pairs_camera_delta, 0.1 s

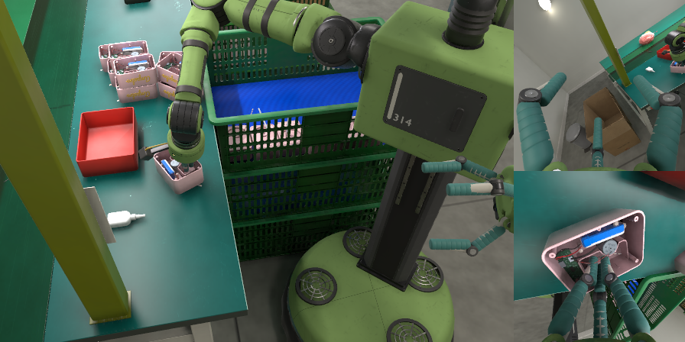R -174 -16 1154, -12 41 90, -77 -61 17, 7. L 216 36 569, -100 2 8, 4 -70 71, 102. Camera 867, 0 -68 -73

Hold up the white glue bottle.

R: position x=+0 y=-6 z=-7 grip=+2 | L: position x=+0 y=+0 z=+0
